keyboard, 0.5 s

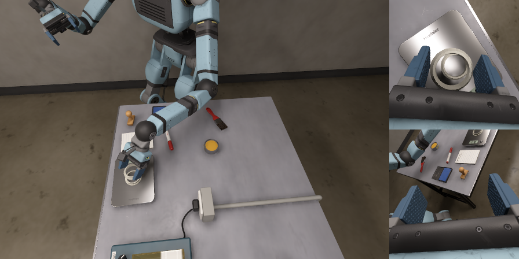R -552 468 859, 64 37 -68, -77 26 -58, 94. L -238 726 344, -40 74 -55, -81 0 59, 67. Camera 837, 1 80 60, 100 -1 0

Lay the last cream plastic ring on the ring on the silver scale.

L> a15 f12 w4 q1 x9
